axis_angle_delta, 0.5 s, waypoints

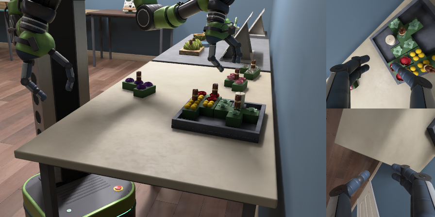R 570 -327 176, 33 20 -92, 34 89 31, 49, tips 0 -33 145, 12 32 147, -12 32 147. L 645 269 178, 29 30 -91, -18 -92 -36, 49, tips 0 34 145, 12 -33 147, -12 -33 147. Base. Camera 1327 -655 435, -69 63 -36, 67 74 3

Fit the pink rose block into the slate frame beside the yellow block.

right position: 0.0 0.1 0.0; gripper: 4.9; thumb: 0.0 -0.1 0.0; index: 0.0 0.0 0.0; middle: 0.0 0.1 0.0
left position: -8.0 14.6 -0.1; rotation: -0.17 -0.08 0.98 32.7; gripper: 4.9; thumb: 0.0 0.0 -0.1; index: 0.0 0.0 0.0; middle: 0.0 -0.1 0.0
base: 0.0 0.0 0.0
